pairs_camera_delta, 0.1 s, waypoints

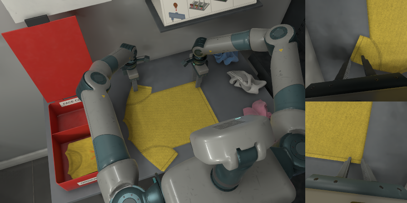R 234 -105 1373, 5 55 83, -30 -79 54, 39. L -99 -86 1382, 6 55 84, 30 79 -54, 42. Base. Camera 1126, -6 -55 -83

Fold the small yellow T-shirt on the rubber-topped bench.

R: position x=-1 y=+0 z=+1 rotation rx=+0.2 ry=+0.0 rz=-0.1 grip=+1 | L: position x=-1 y=+0 z=+0 | base forward=+0 left=+0 turn_left=+0.0
